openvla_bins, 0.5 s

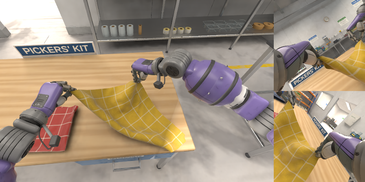R 1 -51 576, -18 46 87, -75 -63 18, 0, tips 15 40 125, 22 50 125, 8 49 125, -13 47 122. L -245 1 483, 13 -13 98, -12 98 15, 0, tips 14 -45 125, 22 -52 126, 4 -47 125, -13 -47 122. Base. Head -5 52. Camera 1382, 0 -62 -79

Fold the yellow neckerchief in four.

164 79 101 148 134 166 0 128 128 128 128 128 128 128 128 128 128 128 128 130 67 113 132 125 125 1 128 128 128 128 128 128 128 128 128 128 128 128 128 128 128 128 128
